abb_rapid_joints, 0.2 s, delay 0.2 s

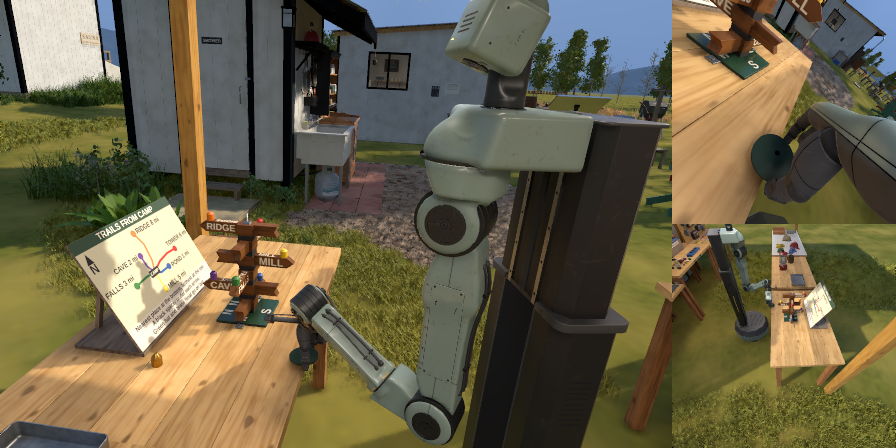R joints 36 -7 127 -34 -100 53, 317 -304 24, -1 -1 -100, -19 -98 1, 46, tips 20 11 149, 20 100 150, 9 52 79, -14 50 70. Torso joints 550. Base. Camera 341 668 740, -8 -94 -33, -100 7 5
MoveAbsJ [36.1,-7.4,127.1,-34.3,-99.7,52.8], vmax, fine, tool0;
g_MoveTo 45.9;
Set_thumb [19.5,11.1,148.5];
Set_index [19.9,99.8,150.3];
Set_middle [8.5,52.4,78.8];
Set_ring [-13.8,49.8,70.4];
Set_torso [550.0];
Set_base [0.0,0.0,0.0];

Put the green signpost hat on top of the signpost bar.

MoveAbsJ [36.0,-6.8,128.1,-34.5,-101.1,51.8], vmax, fine, tool0;
g_MoveTo 31.4;
Set_thumb [20.0,19.7,148.5];
Set_index [20.0,89.6,149.2];
Set_middle [8.2,52.9,76.8];
Set_ring [-13.8,50.8,68.3];
Set_base [0.1,0.0,0.0];
